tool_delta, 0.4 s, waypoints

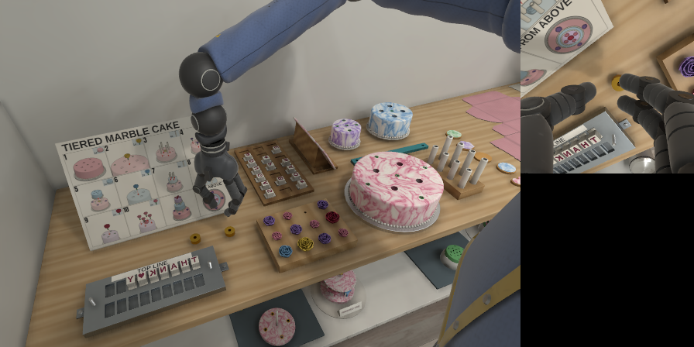R -127 615 621, -1 100 -1, 95 0 -31, 27, tips 0 -25 177, 15 24 178, -15 24 179. Camera 1563, -2 64 77, 100 3 0

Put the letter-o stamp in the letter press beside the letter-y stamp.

R582547499501501594499t500501500i500500500m500499500
